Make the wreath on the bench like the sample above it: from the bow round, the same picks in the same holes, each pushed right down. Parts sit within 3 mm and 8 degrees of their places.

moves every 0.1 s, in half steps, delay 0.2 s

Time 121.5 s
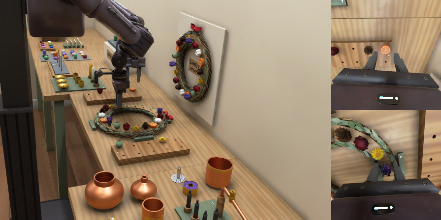C523 R463659619500600500474500597036e484568552 L474647672501600500595500530044e415536691

R500442496500490500500
R500424490500478500500e526468501
R501424472500470500500e538458492
R504438452500464500500e551448480
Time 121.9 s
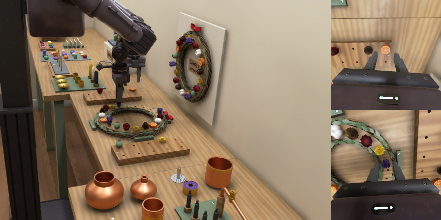C523 R463647619500600500466500594036e488564551 L474647672500600500595500530044e415536691

R507464430500462500500e558442467
R510488412498464500500e556438457
R510500404498464500500e552432454
R510502404500462500500e544440448
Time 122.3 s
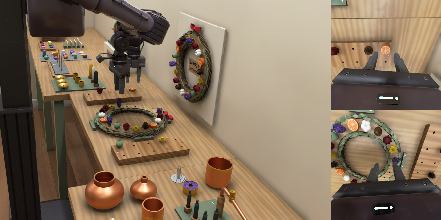C523 R465638605501600500442500581036e501552544 L474647672500600500595500530044e415536691

R510500406500464502500e533462437
R510500408498464502500
R510500408500464500500
R510500406500464500500
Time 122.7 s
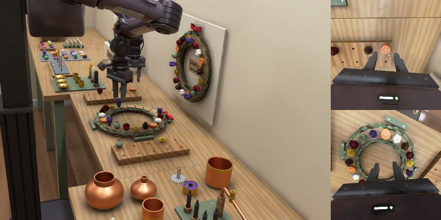C523 R467638584500600500421500561036e509542530 L474647672501600500595500530044e415536691

R510500406500462500500
R510500408500462500500
R510500408498464500500
R510500406500464500500
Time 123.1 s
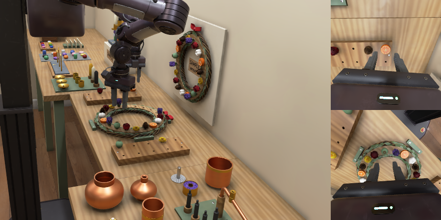C523 R470639563500600500407500536036e511538510 L474648672500600500595500530044e415536691

R510500406500464500500
R510504408500464500500e459496380
R510510410500462500500e440508367
R508516412500462498500e428506379
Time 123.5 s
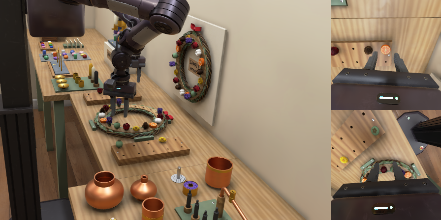C523 R472639543500600500400500509036e506535486 L474648672500600500595500530044e415536691

R507524426500462498500e434500407
R507530444500464500500e453496442
R505530468500470500500e475502475
R503524486500476500500e490508494
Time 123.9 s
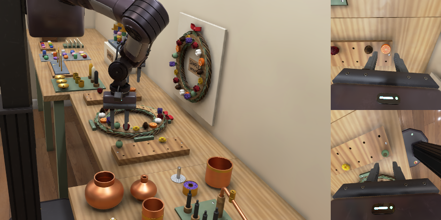C523 R474644527500600500402500481036e492535464 L474647671501600500595499530044e415536691

R500512496500486500500
R498504498
R496500498
hold
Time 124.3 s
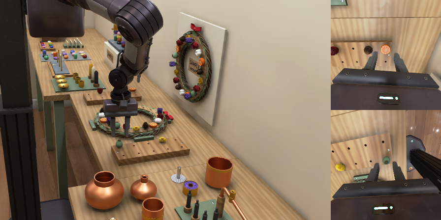C523 R475648525500600500405500470036e491536463 L474648672500600500595500530044e415536691

hold
hold
hold
R498500502
hold
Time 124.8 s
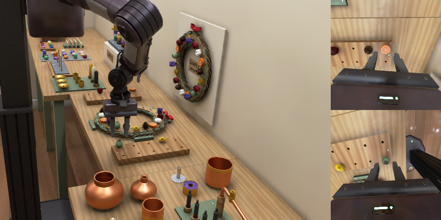C523 R474647525500600500405500470036e491536463 L474647672500600500595500530044e415536691

R498500500
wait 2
R498518498
R498536498
R498542498
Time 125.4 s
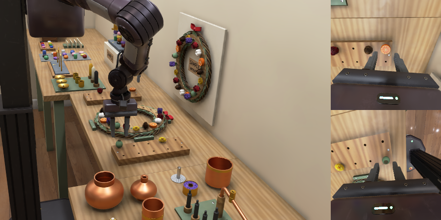C523 R474648526500600500405500470036e491537464 L474647672500600500595500530044e415536691

R500538500
R498526500e498520506
R498514500500500498464e492516498
R498508498
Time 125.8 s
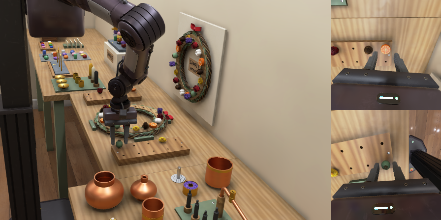C523 R474657525500600500405500470036e492541466 L474647672500600500595500530044e415536691

hold
R498500500
R498500500
hold
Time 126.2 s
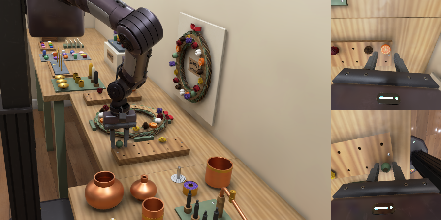C523 R474659525500600500405500470025e491543466 L474647672500600500595500530044e415536691

hold
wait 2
R498480500
R498456500
R500430500500508500500
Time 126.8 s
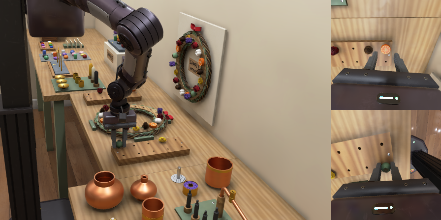C523 R474657525500600500405500470024e491542465 L474648672500600500595500530044e415536691

R500416510500518500500
R496438544500524500500
R496468580498526502500e568526587
R497488600498528502500e577536620
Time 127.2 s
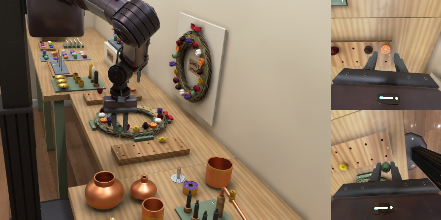C523 R474642530501600501402501481024e491538464 L474647671501600500595499530044e415536691

R497496606498528500500e562538623
R495498606500528500500e543536620
R491498602502530500500e527532613
R491498600502530498500e523516615
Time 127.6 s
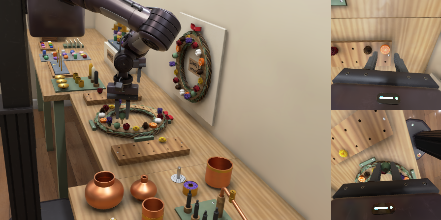C523 R474640553500600500400500502024e505546491 L474648672500600500595500530044e415536691

R493500602500530500500e522490627
R497500602500528500500e512482621
R497498602500528500500e501484610
R495498602502528500500e491486604
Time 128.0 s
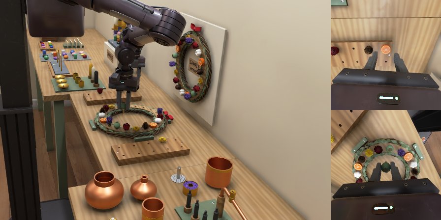C523 R473641576500600499403500525024e509546518 L474647672501600500595499530044e415536691

R495498600502528500500e480500593
R495498600502528500500e472508585
R495498600502528500500
R497498600500528500500
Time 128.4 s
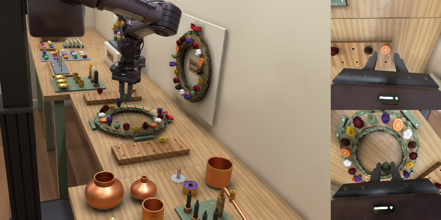C523 R472641600500600500411500545024e505545539 L474648672501600500595500530044e415536691

R496502596500528500500
R497524574502528498500
R498546546502528498500
R499546520502524500500
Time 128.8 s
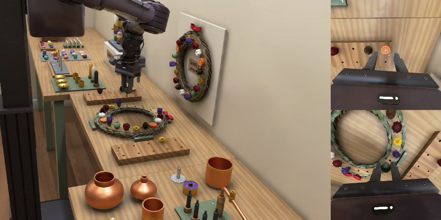C523 R472643620500600499423500564024e495549556 L474648672501600500595500530044e415536691

R500534502502516500500
R502516496502508498500
R500504496500504498500
hold
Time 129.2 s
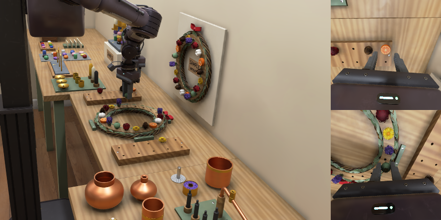C523 R472651623500600500432500574024e491553558 L474647672500600500595500530044e415536691

R498498498
hold
hold
R500498494
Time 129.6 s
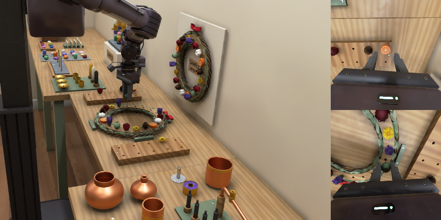C523 R472651623500600500433501574024e491553558 L474648672501600500595500530044e415536691

hold
hold
hold
R498510496 L498518498
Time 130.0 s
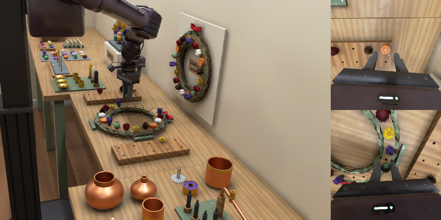C523 R472651623500600500433500574024e491553558 L474648672500600500595500530044e415536691

R498520496 L496536498e520514491
R498518496 L498542498
R500510496500502500500 L500538500
R500506498500516500500 L498528498
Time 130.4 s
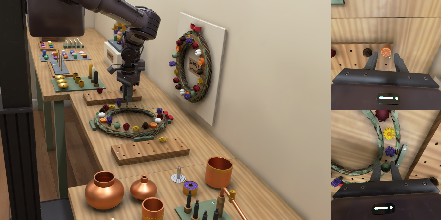C523 R472654623500600500433501574024e490555558 L474654672500600500595500530044e417538690

R498504498502530500500 L498514498500500500460
R496504498502536500500 L498506498500500500460
R498506496500538500500 L498502498500500500460
R500510496500538500500
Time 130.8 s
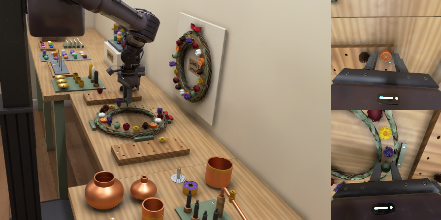C523 R472655623500600500448500585024e489557557 L473659672500600500595500530044e419541688

R500514496500538500500e486526495 L500500498502500500468
R500518496500538500500e480538489
R500522496500536500500e477542487 L500500498500500500500
R500524496500522502500e478532491
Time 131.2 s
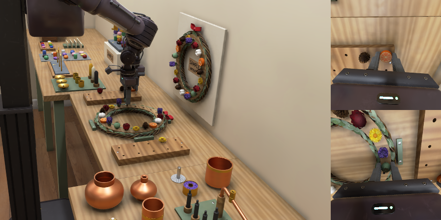C523 R472657623501600500475500597024e487562555 L473659672500600500595500530031e419541688

R500524496e484520495
R500520496e488514497
R500518496e490512500
Re492508500
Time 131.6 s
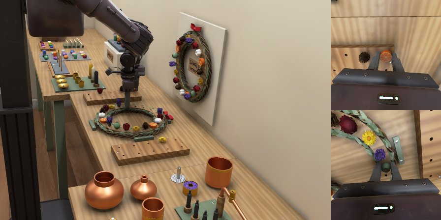C523 R472659623500600500485500599025e484567553 L473659672500600500595500530031e419541688

hold
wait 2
R500506496500500500513
R500502496
R500500496
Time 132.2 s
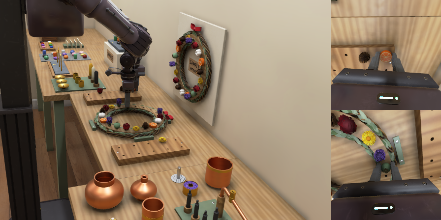C523 R472660623500600500485500599024e483568553 L473659672500600500595500530031e419541688

hold
hold
hold
R498496498
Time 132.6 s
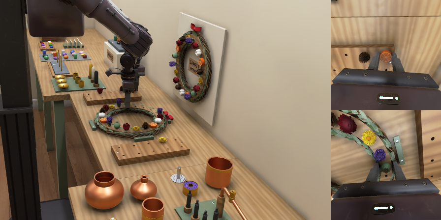C523 R472660623500600500485500599037e483568553 L473659672500600500595500530031e419541688

R498492498 L500498498
R500478498 L500484498
R500458496 L500464498500498500500
R502432490500492498500 L498438496500492500500
R507416480500484500505 L499424486500484500500
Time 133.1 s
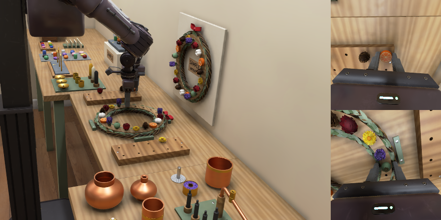C523 R472656623500600500485500599037e485567552 L474657672500600500595500530031e418539689

R520436451500478500500e550468468 L504438456500476500500
R536468424500474500500e563460445 L511462424500472500500e528496493
R546488408498472500500e565452431 L516482407500472502500
R548498404498472500500e561442429 L516492403500472502500
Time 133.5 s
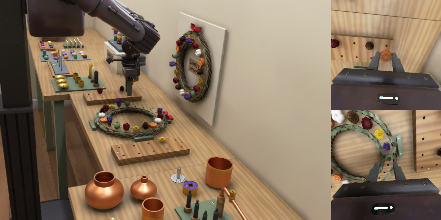C523 R475642616501600500472500596040e496561544 L474643666501600500590500543031e417535690

R546500404500472502500e550446424 L514498403500472500500
R542500406500472502500e536462416 L512500404500472500500
R542500408500474500500 L510502404500472500500
R544500408500474500500 L512506408500472500500
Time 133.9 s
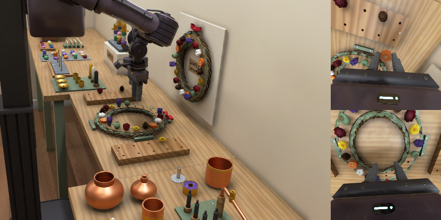C523 R486641595500600500452500587042e507550525 L478642645500600500579500562031e428540685

R544500406500472500500 L512518422500472500500
R546500406498472500500 L509526440500472500500
R546498408498474500500e498468416 L504528466500476498500
R544498408500474500500 L501524488500482498500
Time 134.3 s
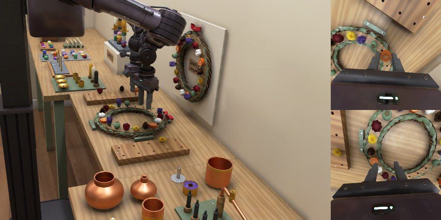C523 R496642574500600500434500575042e509545505 L481645626499600500563500577031e438547677

R544500410500472500500 L498512498
R542504412500472500500 L496502500500498500500
R538512420500474498500
R533520431500474498500
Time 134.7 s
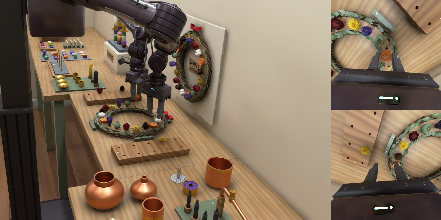C523 R507642554500600500420500560042e505539486 L482649623500600500555500584031e439549675

R520524457498476500500
R509522480498482500500
R502514496
R498504500500498500500
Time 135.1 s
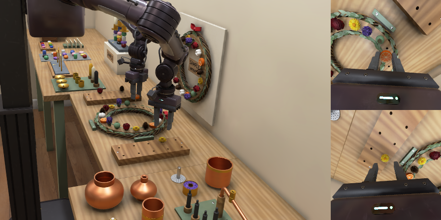C523 R513646541500600500410500544042e502538479 L481649623500600500555500584031e439549675

R496498500
hold
hold
hold
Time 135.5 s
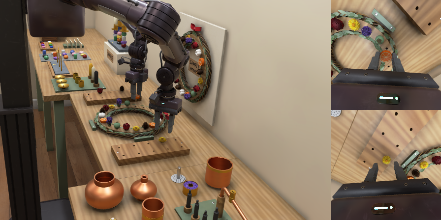C523 R513648541500600500409500542042e502539479 L482649623500600500555500584031e439549675

R498500502 L498500502
R498500504 L498500504
R496498504
hold
hold
